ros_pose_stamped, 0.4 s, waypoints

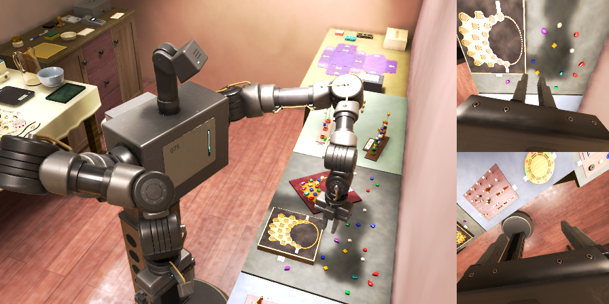R 446 -383 403, 0 0 -100, 0 -100 0, 110. L 501 255 155, -1 0 -100, 99 14 -1, 21. Camera 898 -715 1206, -52 61 -60, 75 66 0
right_pose: {position: {x: 0.4461, y: -0.3825, z: 0.4034}, orientation: {x: -1.000, y: 0.000, z: 0.000, w: 0.001}}
right_gripper: {position: 0.1100}
left_pose: {position: {x: 0.5011, y: 0.2549, z: 0.1553}, orientation: {x: -0.655, y: -0.755, z: 0.003, w: 0.003}}
left_gripper: {position: 0.0212}

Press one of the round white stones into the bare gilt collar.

right_pose: {position: {x: 0.4464, y: -0.3821, z: 0.4036}, orientation: {x: -1.000, y: 0.001, z: 0.000, w: 0.000}}
left_pose: {position: {x: 0.5298, y: 0.3691, z: 0.0443}, orientation: {x: -0.650, y: -0.760, z: 0.002, w: -0.001}}
